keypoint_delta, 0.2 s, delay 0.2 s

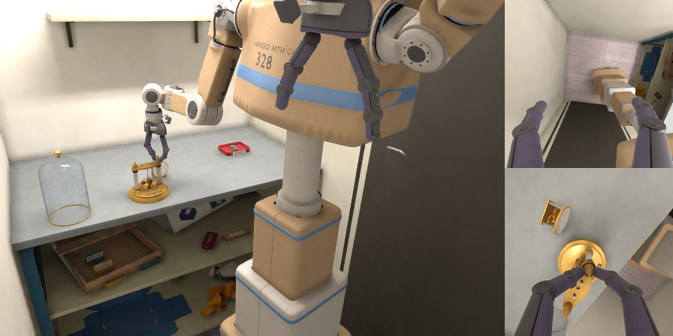R -328 569 1271, 1 100 0, 88 -1 -47, 11, tips 0 -14 146, 0 14 146. L 95 138 465, 0 100 0, -65 0 76, 126, tips 0 75 146, 0 -74 147. Base. Camera 1507, 2 43 90, 100 -4 0

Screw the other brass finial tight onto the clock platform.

R501500500524499506476499496t500512495i500484493 L501500500499500500499500500 B500500500
